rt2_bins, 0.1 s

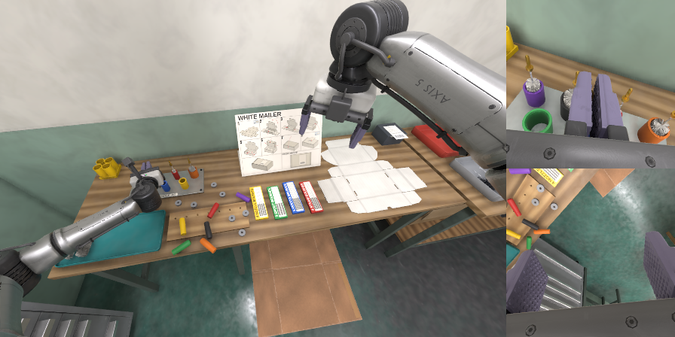R 582 19 491, 0 0 -100, 0 -100 0, 94. L 482 605 192, 65 74 -17, 75 -66 -2, 4. Camera 230 32 739, 59 27 -76, 42 -91 0

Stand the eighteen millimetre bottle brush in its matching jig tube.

0 128 128 128 128 128 128 0 132 127 128 135 119 127 254
